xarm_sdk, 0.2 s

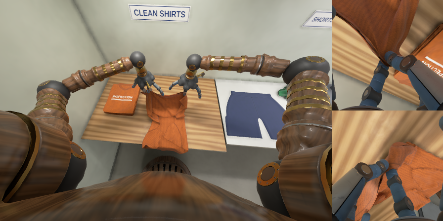R 646 -89 1040, 9 2 -100, -97 23 -9, 0, tips 0 -11 182, 116 0 177, 1 7 183, -116 0 176. L 641 189 1041, 9 -5 -99, -97 23 -10, 0, tips 0 6 181, 116 0 177, -3 -10 183, -127 0 172. Base. Head 5 60. Camera 103 6 1698, 49 4 -87, 9 -100 0
right.set_servo_cartesian([646.3, -88.9, 1040.0, -175.1, 2.6, -103.3])
right.set_gripper_position(0)
right.move_thumb(0.0, -10.9, 182.0)
right.move_index(115.5, 0.0, 177.0)
right.move_middle(0.5, 7.4, 182.6)
right.move_ring(-116.0, 0.0, 176.5)
left.set_servo_cartesian([641.1, 188.8, 1040.5, -174.4, -1.4, -103.2])
left.set_gripper_position(0)
left.move_thumb(0.0, 5.6, 180.5)
left.move_index(116.0, 0.0, 176.8)
left.move_middle(-2.6, -9.6, 183.5)
left.move_ring(-127.2, 0.0, 172.3)
base.move(0.0, 0.0, 0.0)
head.move(4.9, 60.0)

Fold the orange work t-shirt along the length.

right.set_servo_cartesian([648.0, -88.8, 1038.9, -175.2, 2.6, -103.3])
right.move_thumb(0.0, 21.0, 160.8)
right.move_index(116.5, 0.0, 176.6)
right.move_middle(0.5, -36.6, 151.6)
right.move_ring(-116.0, 0.0, 176.4)
left.set_servo_cartesian([642.8, 188.6, 1039.5, -174.5, -1.5, -103.2])
left.move_thumb(0.0, -22.2, 161.6)
left.move_index(115.6, 0.0, 176.9)
left.move_middle(-0.2, 36.4, 151.8)
left.move_ring(-129.2, 0.0, 171.3)
base.move(0.1, 0.0, 0.0)
